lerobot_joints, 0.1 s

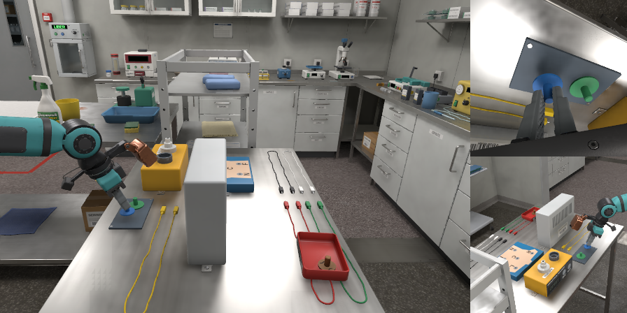R joints -30 -6 110 0 54 0, 588 300 938, 32 19 -93, -49 87 0, 12. Base. Camera 763 -503 1398, 15 91 -38, 99 -16 2
{"j1.pos": -29.7, "j2.pos": -6.5, "j3.pos": 110.4, "j4.pos": 0.0, "j5.pos": 54.0, "j6.pos": 0.2, "grip.pos": 11, "forward.pos": 0.0, "left.pos": 0.0, "turn_left.pos": 0.0}

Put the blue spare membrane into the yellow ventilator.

{"j1.pos": -31.9, "j2.pos": -3.6, "j3.pos": 102.8, "j4.pos": 0.1, "j5.pos": 58.9, "j6.pos": 0.0, "grip.pos": 8, "forward.pos": 0.0, "left.pos": 0.0, "turn_left.pos": 0.0}
